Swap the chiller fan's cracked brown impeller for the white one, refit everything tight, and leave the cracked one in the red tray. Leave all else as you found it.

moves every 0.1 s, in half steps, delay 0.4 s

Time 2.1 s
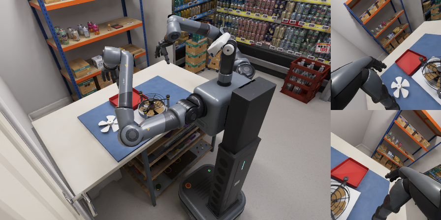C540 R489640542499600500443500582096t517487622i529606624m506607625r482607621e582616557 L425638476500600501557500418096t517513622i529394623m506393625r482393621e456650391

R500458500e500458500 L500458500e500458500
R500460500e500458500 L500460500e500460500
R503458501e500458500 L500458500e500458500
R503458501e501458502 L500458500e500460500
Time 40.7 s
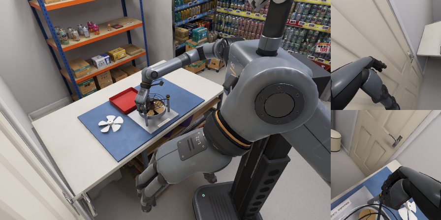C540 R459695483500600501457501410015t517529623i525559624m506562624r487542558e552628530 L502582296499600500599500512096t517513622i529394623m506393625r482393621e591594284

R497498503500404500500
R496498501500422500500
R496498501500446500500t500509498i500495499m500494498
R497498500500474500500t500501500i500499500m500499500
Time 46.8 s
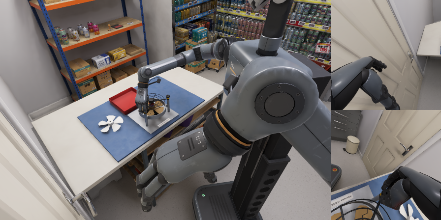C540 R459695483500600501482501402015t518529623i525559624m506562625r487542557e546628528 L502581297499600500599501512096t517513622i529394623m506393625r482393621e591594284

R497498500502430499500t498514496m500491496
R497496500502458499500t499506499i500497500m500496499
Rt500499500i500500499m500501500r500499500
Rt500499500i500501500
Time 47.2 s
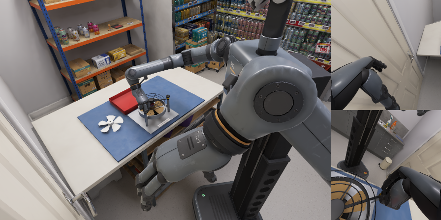C540 R459695484500600500556500417015t518529623i525559624m506562625r486543557e529629517 L501581297499600500599500512096t517513622i529394623m506393625r482393621e591594284

Rt500498500i500501500m500501500
Rt500498500i500502500m500502500
Rt500496500i500505500m500505500
R500500500t499495500i501509500m500506499r500499505
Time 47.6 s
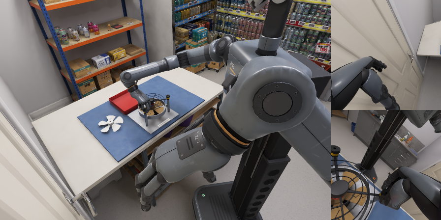C540 R459695484500600500575500434018t518528623i525560624m506564625r486543557e522628512 L501581297500600500599500512096t517513622i529394623m506393625r482393621e591594284

Rt499497500
Rt499500500i500504500r500500506
Rr500499505
Rr500499505
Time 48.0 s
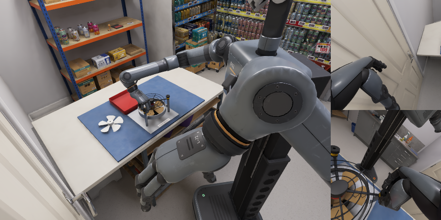C540 R459695483500600500575500434025t518524623i525564624m506567625r487542557e522628512 L501582297500600500599500512096t517513622i529394623m506393625r482393621e591594284

hold
hold
R502500499500524500500
R502502499500550500500
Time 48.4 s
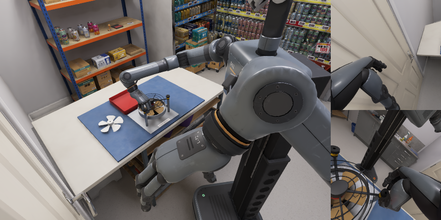C540 R459695484500600500575500434031t517523623i526570624m506571624r487541564e522628512 L501581297500600500599500512096t517513622i529394623m506393625r482393621e591594284

R502500499500576500500
R502500499500594500500e569500554
R502500499500604500500
R500500497500604500500
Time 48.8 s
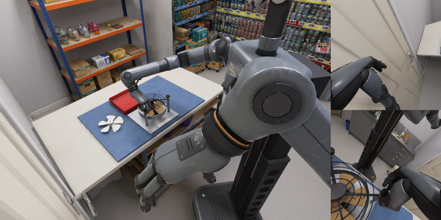C540 R459695483500600500566500425031t517523623i526570624m506571624r487540567e523629513 L501582296500600500599500512096t517513622i529394623m506393625r482393621e591594284

R502500496500604500500
R500502497500604500500
R500502497501600502500e573500526
R499500496501598502500e571532505
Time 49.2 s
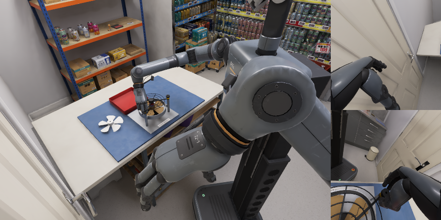C540 R459695484501600501502501400031t517523623i526570624m506571624r487540567e537629523 L501581297500600500599500512096t517513622i529394623m506393625r482393621e591594284

R498498494500596503500e565558483
R497498497500598503500
R496500498501602502500
R496500498503602503500
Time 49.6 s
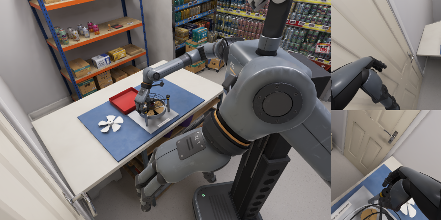C540 R459695484502600501432502426031t517523623i526570624m506571624r487540567e553628530 L501582297500600500599500512096t517513622i529394623m506393625r482393621e591594284

R494498500503604503500
R496498501503606500500
R497500503503606500500
R497500503503604500500m500499500
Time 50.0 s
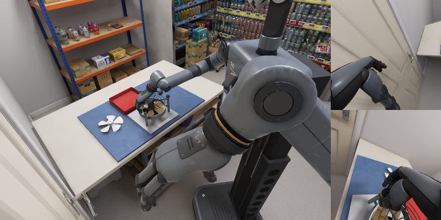C540 R459695484501600499400501491031t517523623i526570624m506571624r487540567e564642523 L502581297500600500599500512096t517513622i529394623m506393625r482393621e591594284

R500498500503592500500t500504500i500496500m500495500
R499498498503572497500
R500500500503544497500t500504500i500496500m500495500
Rt500499500i500496500m500495500
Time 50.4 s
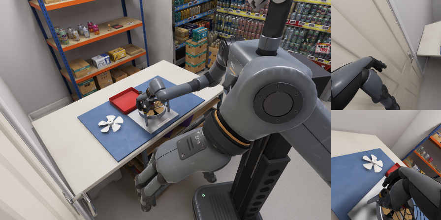C540 R458695484500600499423501564031t517523623i526570624m506571624r487540567e562658505 L501581297500600500599500512096t517513622i529394623m506393625r482393621e591594284

Ri500496500m500495500
Ri500496500m500500499
R502500499500484500500i500496500m500501500
R500500497500460500500i500498500e523490541
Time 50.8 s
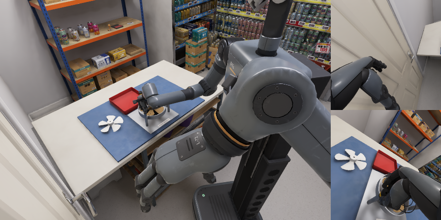C540 R459695484501600500459500591023t517526624i525566624m506565625r487540567e553663491 L501582296500600500599500512096t517513622i529394623m506393625r482393621e591594284

R502500496500432500500t500505499m500497499
R503500497497410500500t501510498i500497499m500494498r500500497
R503500497497398500500t501514497i500495498m500492497e548456588
R503500497498394501500r500500497
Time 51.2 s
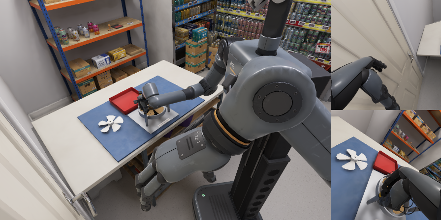C540 R458695484501600500451500587022t517525623i525562625m506564625r487540567e554663491 L501582297500600500599500512096t517513622i529394623m506393625r482393621e591594284

R503500497498396501500t500512497i500494498m500492498r500500497
R503500497497396500500r500500497
R504502499497396500500r500500497
R504502499497400500500m500492497r500500497
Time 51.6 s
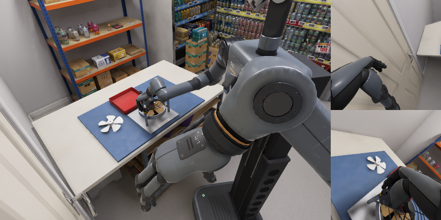C540 R458695484501600500407501537016t518529623i525561624m506563624r487540564e563657507 L501581297500600500599500512096t517513622i529394623m506393625r482393621e591594284

R504502502499404498500
R504502502499406498500r500501498
R501500502497404500500
R501500502496398498500
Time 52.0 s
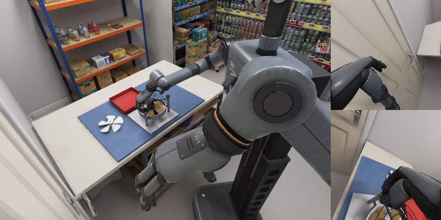C540 R459695483500600501408501461016t517529623i525560624m506563625r487540560e564640525 L501581297500600500599500512096t517513622i529394623m506393625r482393621e591594284

R501498502496396498500r500501498
R498498501499394498500
R498498501500394500500
R500498500500394500500
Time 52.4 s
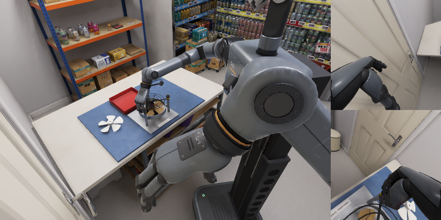C540 R459695483500600501456501410016t518529623i525560624m506562624r487541558e552627530 L502582296499600500599500512096t517513622i529394623m506393625r482393621e591594284

R500498500500404497500
R498498501502422499500
R498498501502446499500
R500498500502474499500
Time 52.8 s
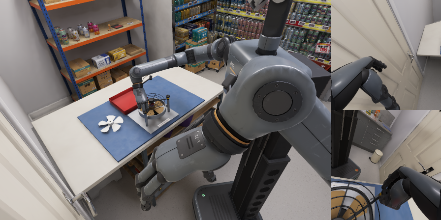C540 R459695484499600500533500405016t518529623i525560624m506563625r487542556e535629522 L501581297500600500599500512096t517513622i529394623m506393625r482393621e591594284

hold
Rt499508498i500498500m500494498r500501500
hold
hold
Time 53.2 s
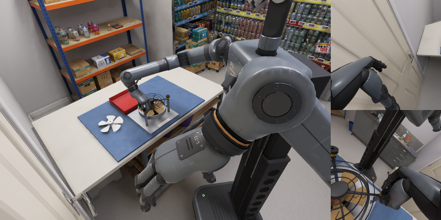C540 R459695484500600499574499433016t518529623i525560624m506563625r487542556e523628513 L501582297500600500599500512096t517513622i529394623m506393625r482393621e591594284

R500494497t499508498i500497499
R502490499
R500488500
R500490500
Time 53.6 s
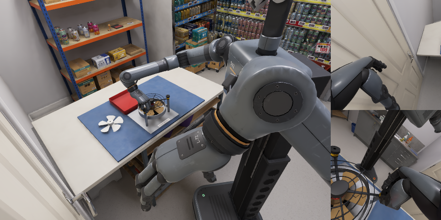C540 R459695484500600500575500434016t517529623i525561625m506563625r486543556e522628512 L501581297500600500599500512096t517513622i529394623m506393625r482393621e591594284

hold
hold
hold
R503486500500504500500
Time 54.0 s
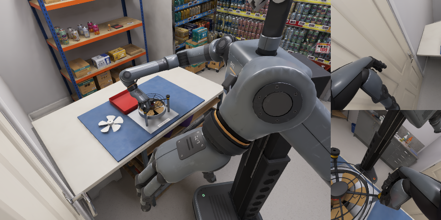C540 R459693484500600500575500434016t516529623i525560624m506563625r486543556e522628512 L501582297500600500599500512096t517513622i529394623m506393625r482393621e591594284

R505472503500512500500
R516468512500530500500
R533474522500552500500
R558486542500570500500t500509498i500498499m500493497
R577496558499584498500t501510497i500497499m500492496e630454594
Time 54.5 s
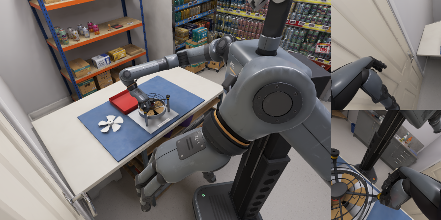C540 R459691483501600500574500433016t516529623i525560624m506563625r486543556e523627513 L501582297500600500599500512096t517513622i529394623m506393625r482393621e591594284

R578500559499580498500t501512497e628426582
R570500550499570498500t501513497i500496499
R562500544499564498500m500492497
R557502541499560498500
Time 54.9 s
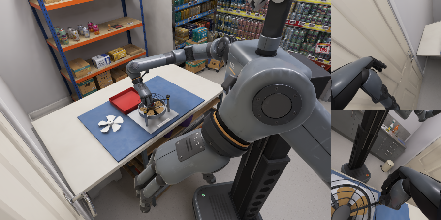C540 R466686488500600501546500411016t516529623i525560624m506563625r486543556e536624525 L501582296500600501599500512096t517513622i529394623m506393625r482393621e591594284

R554504538502556499500e584446514
R554504535502552499500e597488505
R557504541499558498500e618520495
R567504553499574498500e642528480
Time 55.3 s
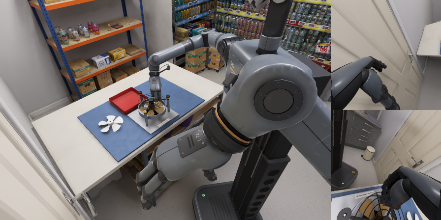C540 R482686500500600500492500400016t517529623i525560624m506563624r486543556e561608538 L502581297500600500599500512096t517513622i529394623m506393625r482393621e591594284

R574506557502588499500e665548454
R566514551503592500500e658580426
R551532543502594499500e628600407
R535568531502594499500e588610397
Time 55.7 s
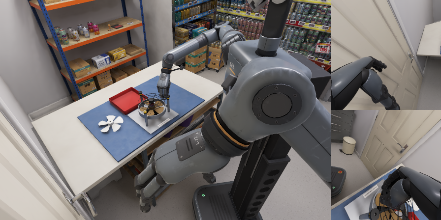C540 R493686508500600500452500413016t517529623i525560624m506563625r486543556e583603539 L501582296500600500599500512096t517513622i529394623m506393625r482393621e591594284

R521596521502592499500e555626380
R506606510501588502500e521644354
R497610503501586502500
R493596492502574499500e468608360
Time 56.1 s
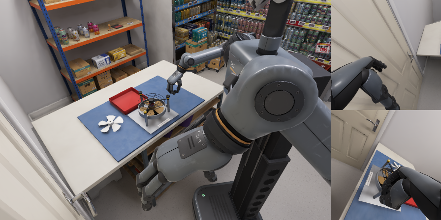C540 R509689520500600500407500463016t517529623i525560624m506563625r486543556e614618524 L502581297499600500599500512096t517513622i529394623m506393625r482393621e591594284

R495580488500560497500e465564408
R495562491502540499500e475532456
R496548493500524500500e484516485
R497532497t500510497i500497499e491506502
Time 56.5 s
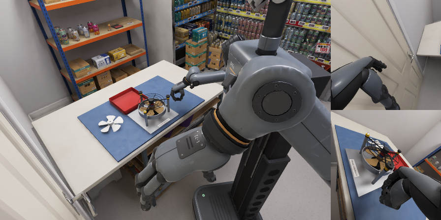C540 R513710525500600500404500529016t517529623i525560624m506563625r486543556e620646494 L501581297500600500599500512096t517513622i529394623m506393625r482393621e591594284

R499518498t500508498i500499499m500493497e495500510
Re499500508
R500502497
Ri500498500
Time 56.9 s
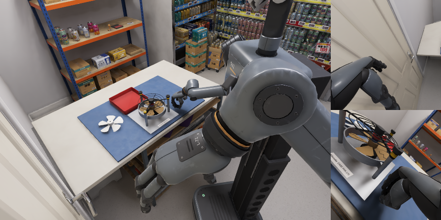C540 R512724523500600500419500559016t517529623i525560624m506563625r486543556e614655482 L501582296500600501599500512096t517513622i529394623m506393625r482393621e591594284

hold
hold
R500504500e498498507
R500508500e498496513
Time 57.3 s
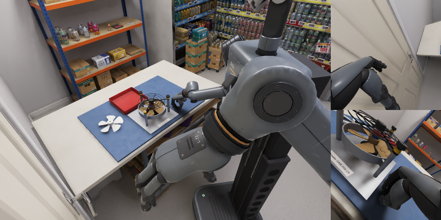C540 R512726523500600500420500560017t517529623i525561624m506563625r486543556e614655484 L501582297500600500599500512096t517513622i529394623m506393625r482393621e591594284

R500510500e497498508
R500510500e496500501
R500508500e496502498
R500508500e497502500
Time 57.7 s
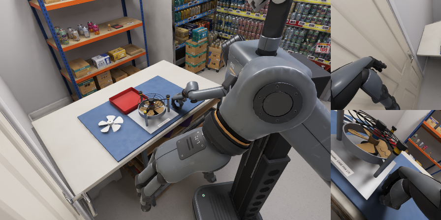C540 R512727523500600500420500560017t517529623i525561624m506563625r486543556e614655484 L501581297500600500599500512096t517513622i529394623m506393625r482393621e591594284

R500510500e497502505
R500510500e498498510
R500500500e500500497
Rt501510497i500498499m500492497
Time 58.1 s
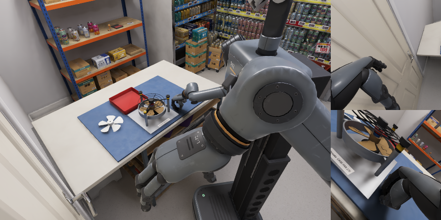C540 R512729523500600500420500560017t517529623i525561624m506563625r486543556e614654485 L501582297500600500599500512096t517513622i529394623m506393625r482393621e591594284

hold
R501500502
hold
hold
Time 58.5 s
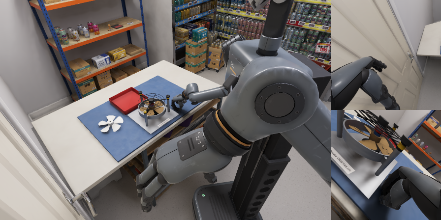C540 R512729523500600500420500560017t517529623i525561624m506563624r486543556e613654486 L502581296499600500599500512096t517513622i529394623m506393625r482393621e591594284

Rt500507498m500494498
R500500500500498500500t500502499i500499500m500498499
Rt500499500i500501500m500501500
R500500500500498500500t500499500i500502500
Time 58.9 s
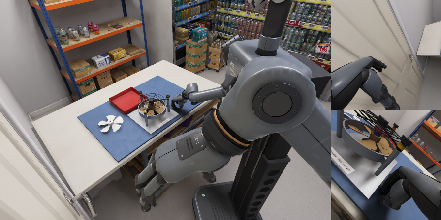C540 R512729523500600500420500560016t517529623i525561624m506563624r486543556e614655485 L501582297500600500599500512096t517513622i529394623m506393625r482393621e591594284

Rt500499500i500503500m500502500
Rt500498500i500503500m500503500
Rt500496500i500504500m500505500
Rt500497500
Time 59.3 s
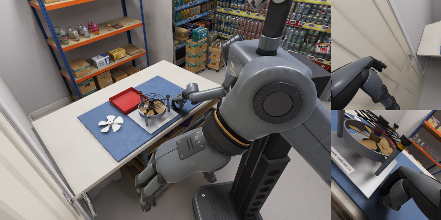C540 R512729523500600500419500559018t517527623i525561624m506563624r486543556e614654486 L501581297500600500599500512096t517513622i529394623m506393625r482393621e591594284

Rt500499500
R500492500t500501500
R500482500
R500470500500498500500i500503500m500501500r500498504
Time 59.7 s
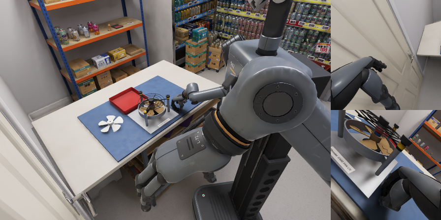C540 R512729523500600500419500559024t517525623i525565624m506566624r486543556e614654486 L501581297500600500599500512096t517513622i529394623m506393625r482393621e591594284

R502460499500496500500t500499500r500497506
R502442499499490498500m500501500r500498507
R502422499499486498500i500502500r500500506
R502406499500484500500r500500504
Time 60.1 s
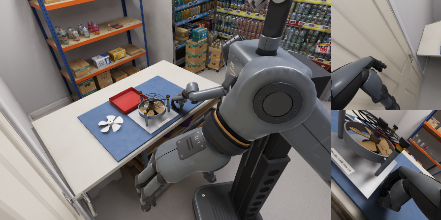C540 R512727523500600500419500558027t517524623i525566624m506569624r486543556e614654486 L501582297500600500599500512096t517513622i529394623m506393625r482393621e591594284

R500392497500482500500t500500501i500501501m500499500r500500503
R485392486499478498500t500504501i500497501m500496500
R465402469499476498500i500496500e481466567
R439432452500474500500t500502500i500498500m500499500e453492562
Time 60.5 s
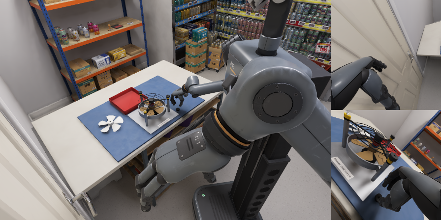C540 R512715523500600500415500553030t517524623i526569624m506570624r487540564e618648492 L501582297500600500599500512096t517513622i529394623m506393625r482393621e591594284

R419466438500472500500t500507498i500496499m500497499r500500499
R408488429500474500500t500501500i500499500m500499500r500499500
R407496427500478500500t500505499i500497500m500498500r500500499
R408498429500480500500t501509498i500496499m500496499r500500497
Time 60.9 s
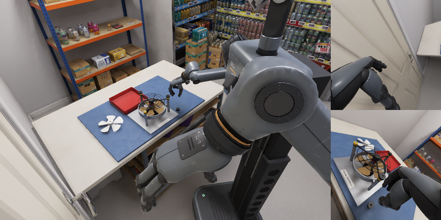C540 R508692520500600500408500539025t517526624i525568625m506567624r487540567e620639505 L502581297499600500599500512096t517513622i529394623m506393625r482393621e591594284

R408498429500478500500t500498500i500500501m500500501r500500501
R414500432500480500500i500502500
R418500436501482502500m500502501r500500502
R427500444501482502500
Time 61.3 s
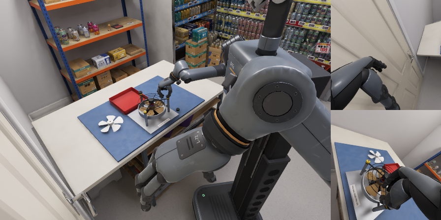C540 R489687506500600500402500521019t517530623i525566625m506565624r487540566e601645514 L501581297500600500599500512096t517513622i529394623m506393625r482393621e591594284

R441500454498484501500
R461504468498490501500
R479512482498494501500
R491510492
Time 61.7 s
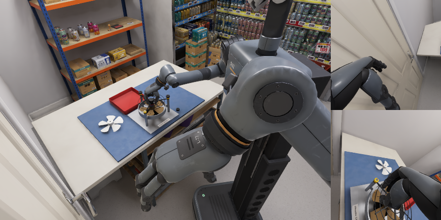C540 R469687491501600500400501507020t517529623i525565624m506565625r487540567e578650516 L501581297500600500599500512096t517513622i529394623m506393625r482393621e591594284

R499504498
hold
hold
R500510503
